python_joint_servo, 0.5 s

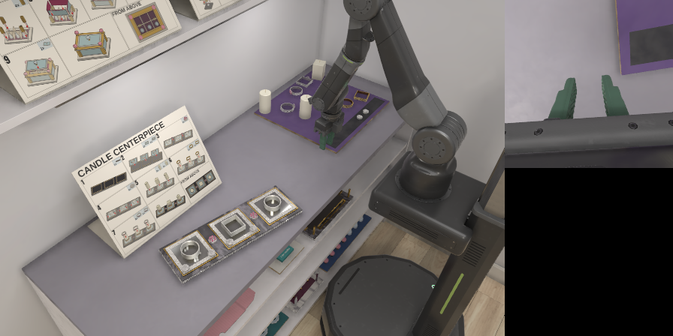R joints -4 46 112 1 22 8, 429 -40 73, 0 1 -100, -9 -100 -1, 31. Torso joints 537. Base. Camera -157 1075 1107, 47 -56 -68, -77 -64 -1
arm.servo_j([-0.064, 0.809, 1.949, 0.023, 0.380, 0.134])
arm.gripper.move(0.031)
torso.move(0.537)
base.move(0.000, 0.000, 0.000)

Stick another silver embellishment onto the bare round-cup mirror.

arm.servo_j([0.246, 0.840, 1.840, 0.000, 0.459, -0.200])
